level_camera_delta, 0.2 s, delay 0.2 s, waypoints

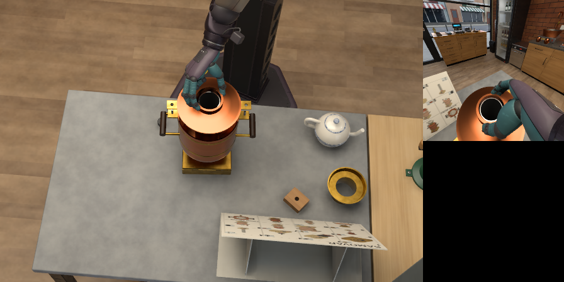R 39 1450 817, 27 82 -50, -87 -1 -50, 66, tips 13 7 124, 24 88 125, 7 89 125, -11 43 56, -22 42 51. Base. Camera 2571, 3 90 43, 100 -3 0

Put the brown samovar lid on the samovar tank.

R500513500500501499486t504539492i498478498m500480497r501499500l500500500 B500500500
